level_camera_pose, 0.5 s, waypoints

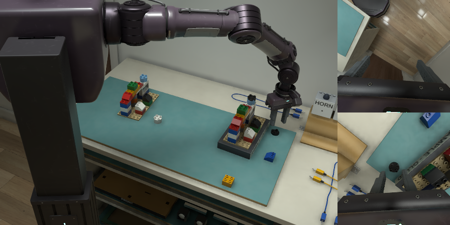R 415 918 1164, 0 100 -1, -95 -1 -32, 37. L -681 535 1322, 0 100 0, -100 0 -5, 110. Base. Camera 991, 0 60 80, 100 -1 0
R604730541500600499405499468037 L330634580500600500400500495110 B500500500

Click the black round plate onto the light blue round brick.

R604741542500600499406500467037
